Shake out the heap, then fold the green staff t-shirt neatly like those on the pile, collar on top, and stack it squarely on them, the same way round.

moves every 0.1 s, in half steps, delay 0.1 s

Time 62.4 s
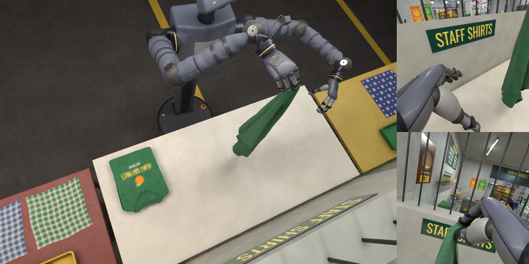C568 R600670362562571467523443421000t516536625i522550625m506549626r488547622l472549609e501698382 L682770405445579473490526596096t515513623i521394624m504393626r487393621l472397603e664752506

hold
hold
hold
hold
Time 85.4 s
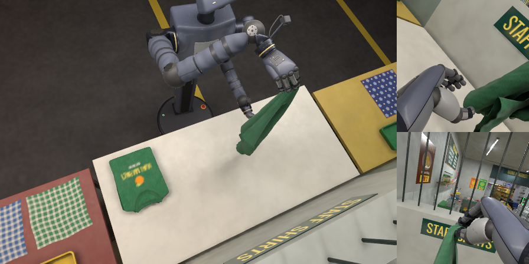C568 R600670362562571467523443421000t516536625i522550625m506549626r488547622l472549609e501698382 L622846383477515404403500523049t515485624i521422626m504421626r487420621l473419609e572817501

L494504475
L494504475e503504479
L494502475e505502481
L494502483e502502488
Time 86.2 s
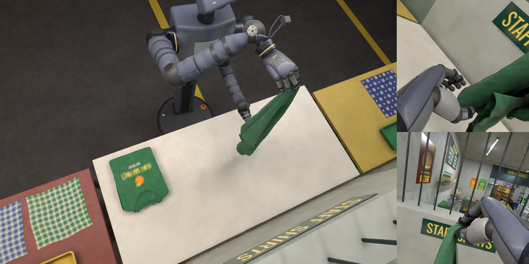C568 R600670362562571467523443421000t516536625i522550625m506549626r488547622l472549609e501698382 L620847377477515404403500523049t515485624i521422626m504421626r487420621l473419609e572818495

hold
hold
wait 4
L500500498t500498500i500502500m500502500r500502500l499501500
L499498494t500495500i500505500m500506500r500505500l499504500
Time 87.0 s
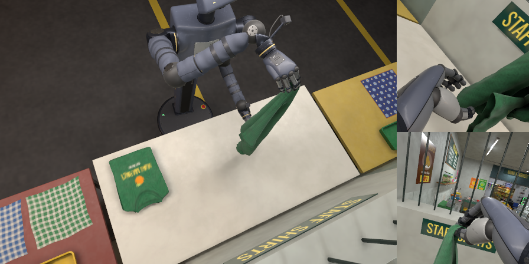C568 R600670362562571467523443421000t516536625i522550625m506549626r488547622l472549609e501698382 L620847377477515404403500523048t515485624i521422626m504422626r487421621l473419609e572818495

L499498492i500505500l500504500
L499498492t500495500i500506500m500506500r500505500l500505500
L499500494t500496500i500506500m500506500r500505500l500505500
Lt500496500i500506500m500506500r500505500l500505500
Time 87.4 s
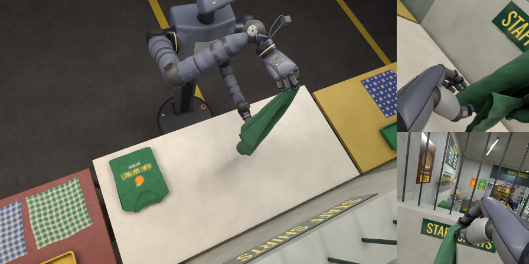C568 R600670362562571467523443421000t516536625i522550625m506549626r488547622l472549609e501698382 L620847375477515404403500523034t515479624i521430626m504430626r487428621l472426609e572818494

Lt500496500i500506500m500506500r500505500l500505500
Lt500496500i500506500m500506500r500505500l500505500
Lt500495500i500506500m500506500r500505500l500505500
Lt499495500i500506500m500506500r500505500l500505500
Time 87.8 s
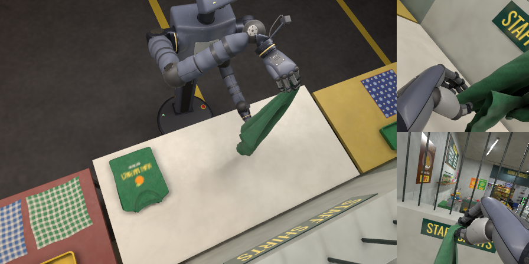C568 R600670362562571467523443421000t516536625i522550625m506549626r488547622l472549609e501698382 L620847375477515404403500523024t516475625i521436626m504436626r487433622l472431609e572818494

Lt499495500i500506500m500506500r500505500l500505500
Lt500495500i500506500m500506500r500505500l500505500
Lt500495500i500506500m500506500r500505500l500505500
Lt500495500i500507500m500506500r500505500l500505500
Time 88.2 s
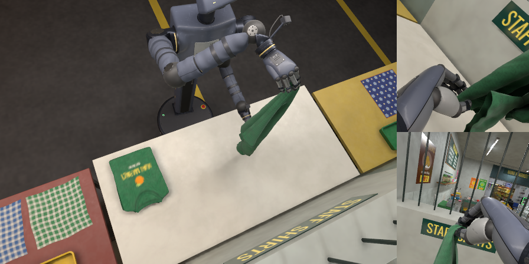C568 R600670362562571467523443421000t516536625i522550625m506549626r488547622l472549609e501698382 L620847375477515404403500523009t515468625i521444626m504445626r487440622l473438609e572818494

Lt500495500i500507500m500506500r500505500l500505500
Lt500495500i500507499m500506500r500505500l500505500
Lt500494500i500507498m500506499r500505500l500505500
Lt500493499r500505500l500505500
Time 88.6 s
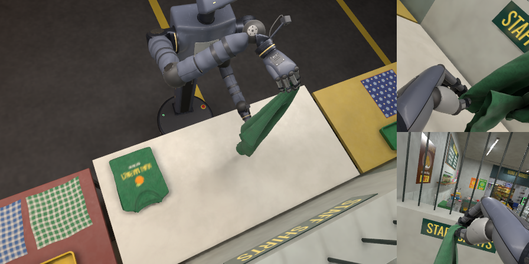C568 R600670362562571467523443421000t516536625i522550625m506549626r488547622l472549609e501698382 L620847375477515404403500523002t515467625i521449626m504449627r487445622l472443609e572818494

Lt501491497i500505498m500504498r500508500l500508500
Lt502477492i499513495m500508496
Lt504465484i497520491m501511494
Lt504462481i496522489m501512493
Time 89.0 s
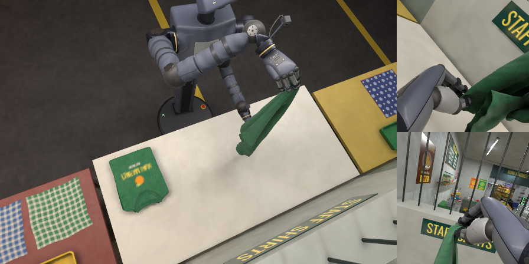C568 R600670362562571467523443421000t516536625i522550625m506549626r488547622l472549609e501698382 L620847375477515404403500523000t516465625i523451625m505450627r487453622l472451609e572818494

hold
Lm499513493
Lt504462481
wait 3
L498498500
hold
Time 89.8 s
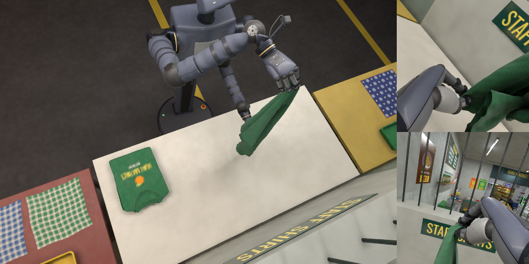C568 R600670362562571467523443421000t516536625i522550625m506549626r488547622l472549609e501698382 L620847375477515404403500523000t516465625i522450626m507450627r487453622l473451609e572818494

hold
hold
R479514491 L515494494503510495500
R459530482 L531490490509520489500
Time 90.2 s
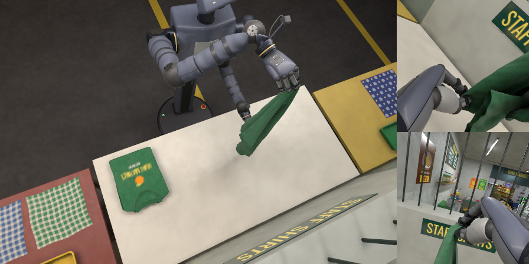C568 R598671362562571467523443421000t516536625i522550625m506549626r488547622l472549609e499699381 L621846374475516405403501526000t516465625i522450626m507450627r487453622l473451609e576819495

R454536474 L537486487510522486500
R456538474 L537482487512522486500
R456538478 L535478491512524486500
R457536480 L535474493510524484500
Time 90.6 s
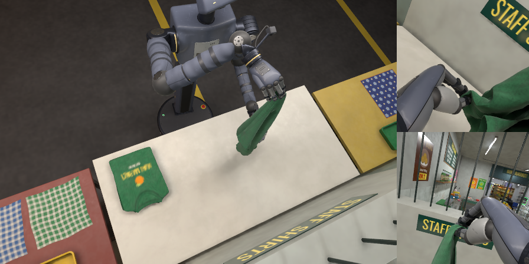C568 R588680356562571467523443421000t516536625i522550625m506549626r488547622l472549609e488707375 L628843372461528412410508543000t516465625i522450626m507450627r487453622l473451609e605817499

R457536482e459538482 L533470493510524484500
R455538480 L533470491510524486500
R457538480 L533468493510524486500
R457540480 L532466496512522486500
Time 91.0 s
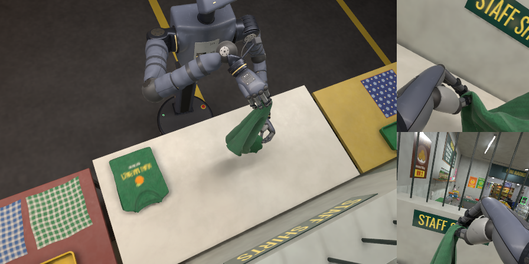C568 R579688352562571466523443421000t516536625i522550625m506549626r488547622l472549609e478715372 L636837370450539423420514559000t516465625i522450626m507450627r487453622l473451609e632804499

R457540482 L530464496512522486500
R459540483502500502500 L530462498510524484500
R460540485506502501500 L531460502510524484500e576414479
R462542485508502501500 L529460504510522486500e562418481
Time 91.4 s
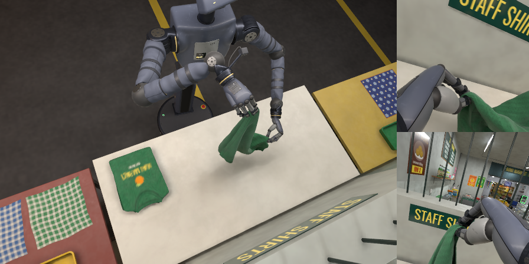C568 R569699348562572468522445420000t516536625i522550625m506549626r488547622l472549609e468722371 L643828370442552437435517574000t516465625i522450626m507450627r487453622l473451609e652786495

R462542485510502501500 L527458504510520486500e549426487
R461544483510504501500 L527456504508516485500e539432490
R461544483510504501500 L525452507506514483500
R462544485508504501500 L523448509506512483500
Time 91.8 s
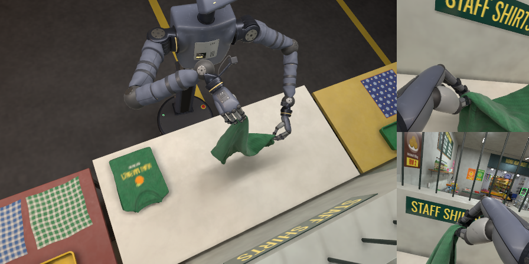C568 R560709344561574472520451415000t516536625i522550625m506549626r488547622l472549609e459729371 L649819372442562448447520582000t516465625i522450626m507450627r487453622l473451609e661770492

R462544487508504501500 L523444509504512483500
R462544485510502501500 L523440507503512481500
R462544485510502499500 L521436507505512481500
R464546485508504499500 L523430509504512483500
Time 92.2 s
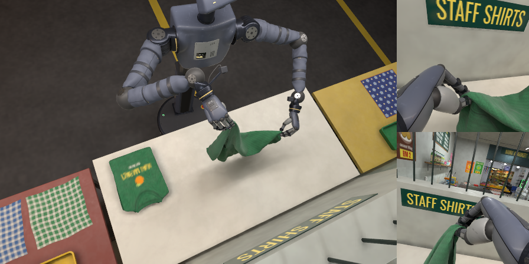C568 R552719341560576475518457412000t516536625i522550625m506549626r488547622l472549609e450736374 L654806374447572455458524587000t516465625i522450626m507450627r487453622l473451609e666756492

R464546487508504501500 L524428511504512483500
R464548487510504501500 L522424511506512483500
R466548489510504501500 L522420511506512483500
R466548489508502501500 L522418511504512483500
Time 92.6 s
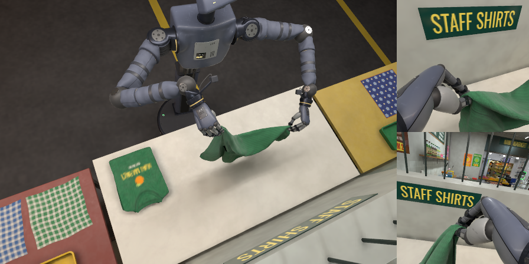C568 R544730339560577479516463408000t516536625i522550625m506549626r488547622l472549609e442741377 L660789377454580462469526591000t516465625i522450626m507450627r487453622l473451609e667747495

R466550487508502501500 L520416511504510483500
R466550487510504499500 L520412513504510483500
R466550489510504499500 L520408515504512483500
R466552491508504501500 L518406516504512483500
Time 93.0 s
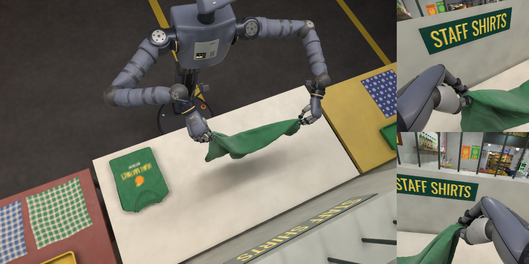C568 R537741336560578483513469406000t516536625i522550625m506549626r488547622l472549609e434747382 L664770380462587468480527594000t516465625i522450626m507450626r487453622l473451609e667742497

R468554490508504501500 L519406518506512483500
R472548490508502501500 L517412518506512483500
R483530492506500499500 L510444511
hold
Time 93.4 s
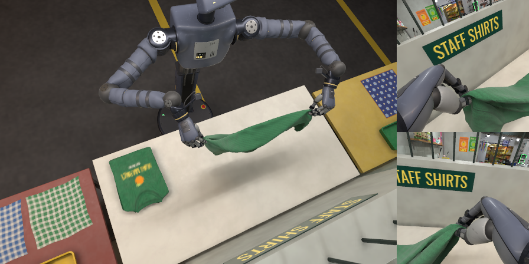C568 R532750335559579486512474404000t516536625i522550625m506549626r488547622l472549609e429750386 L667755383468591472488526596000t516465625i522450626m507450626r487453622l473451609e668741494

L500500500500500500500
hold
R500498502
hold
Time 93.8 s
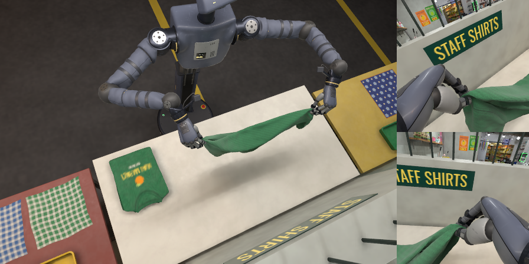C568 R532750335559579486512474404000t516536625i522550625m506549626r488547622l472549609e428750386 L668755383468591472488526596000t516465625i522450626m507450626r487453622l473451609e668741494

L498498500
hold
hold
hold
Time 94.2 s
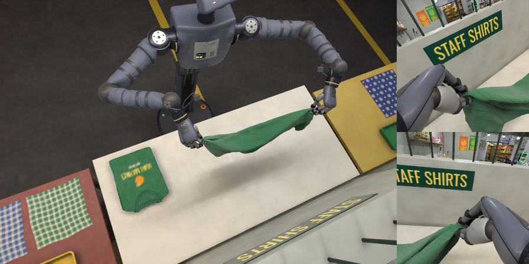C568 R532750335560579486512474404000t516536625i522550625m506549626r488547622l472549609e428750387 L667755383469591472488526596000t516465625i522450626m507450626r487453622l473451609e668741494

hold
hold
hold
hold
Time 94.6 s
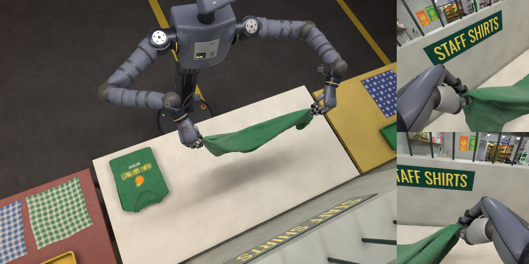C568 R532750335559579486512474404000t516536625i522550625m506549626r488547622l472549609e428750387 L668755383468591472488526596000t516465625i522450626m507450626r487453622l473451609e668741494

hold
hold
hold
hold
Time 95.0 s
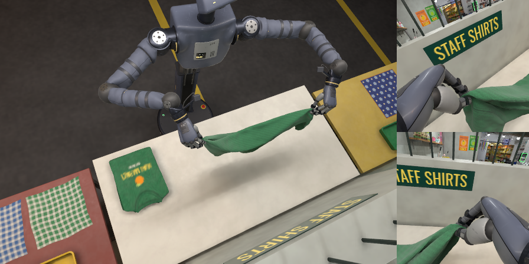C568 R532750335559579486512474404000t516536625i522550625m506549626r488547622l472549609e428750387 L668755383468591472488526596000t516465625i522450626m507450626r487453622l473451609e668741494

hold
hold
hold
hold
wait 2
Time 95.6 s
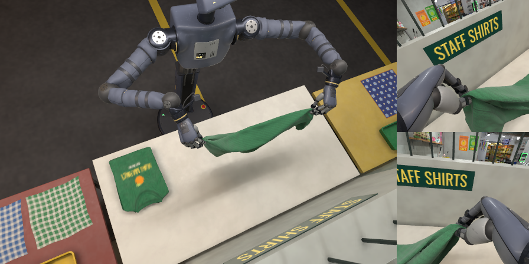C568 R532750335559579486512474404000t516536625i522550625m506549626r488547622l472549609e428750387 L668755383468591472488526596000t516465625i522450626m507450626r487453622l473451609e668741494

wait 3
R507522507500500498500t504536482i497481491m499489494r500501500l499501501 L486484498498504498500
R516544514501500496500t501517493i499498499m498504499r499509501l496512503 L473470496496508499500e503494494
R518552516501500494500t499484500i500525502m498527501r498534502l498525503 L467464495496508499500
R518550516501498494500t499466499i501536501m497540500r499537501l501534500 L465464497498508498500
